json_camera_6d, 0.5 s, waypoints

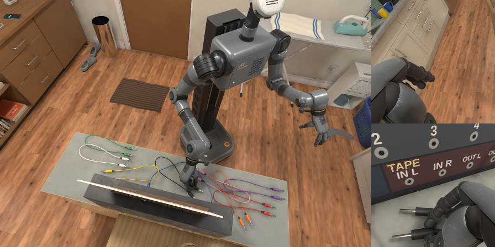R 41 328 1042, 37 76 54, -81 55 -21, 0, tips 14 35 123, 24 58 124, 6 45 64, -13 42 57. L 665 63 1070, -5 52 85, -50 -75 43, 96, tips 17 13 122, 29 -106 123, 6 -107 125, -18 -107 121. Base. Camera 1076, 5 -52 -85
{"right": {"position": [0.041, 0.328, 1.042], "rotation": [0.457, 0.356, -0.815, -0.808, 0.549, -0.213], "gripper": 0.000, "thumb": [0.014, 0.035, 0.123], "index": [0.024, 0.058, 0.124], "middle": [0.006, 0.045, 0.064], "ring": [-0.013, 0.042, 0.057]}, "left": {"position": [0.665, 0.063, 1.070], "rotation": [-0.864, 0.405, -0.297, -0.501, -0.749, 0.434], "gripper": 0.096, "thumb": [0.017, 0.013, 0.122], "index": [0.029, -0.106, 0.123], "middle": [0.006, -0.107, 0.125], "ring": [-0.018, -0.107, 0.121]}, "base": [0.000, 0.000, 0.000]}

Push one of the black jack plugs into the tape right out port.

{"right": {"position": [0.022, 0.297, 1.012], "rotation": [0.391, 0.383, -0.837, -0.856, 0.485, -0.178], "gripper": 0.000, "thumb": [0.019, 0.043, 0.121], "index": [0.023, 0.051, 0.122], "middle": [0.006, 0.045, 0.063], "ring": [-0.013, 0.043, 0.056]}, "left": {"position": [0.666, 0.062, 1.070], "rotation": [-0.864, 0.405, -0.298, -0.501, -0.749, 0.434], "gripper": 0.096, "thumb": [0.017, 0.013, 0.122], "index": [0.029, -0.106, 0.123], "middle": [0.006, -0.107, 0.125], "ring": [-0.018, -0.107, 0.121]}, "base": [0.000, 0.000, 0.000]}
